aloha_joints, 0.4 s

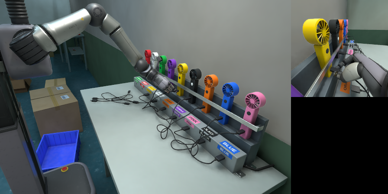R joints 118 -9 -15 88 85 29 29, 630 -307 924, 75 -10 -65, -16 -99 -4, 0, tips 10 32 103, 13 52 107, 5 38 53, -8 36 47. Torso joints 775. Base. Camera 107 -941 1269, 45 78 -43, 87 -49 1
[2.067, -0.154, -0.261, 1.528, 1.488, 0.510, 0.513, 0.00, 0.010, 0.032, 0.103, 0.013, 0.052, 0.107, 0.005, 0.038, 0.053, -0.008, 0.036, 0.047, 0.775, 0.000, 0.000, 0.000]

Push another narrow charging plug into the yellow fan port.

[2.065, -0.152, -0.268, 1.532, 1.463, 0.500, 0.536, 0.00, 0.012, 0.040, 0.101, 0.015, 0.040, 0.104, 0.005, 0.037, 0.053, -0.008, 0.036, 0.047, 0.775, 0.000, 0.000, 0.000]
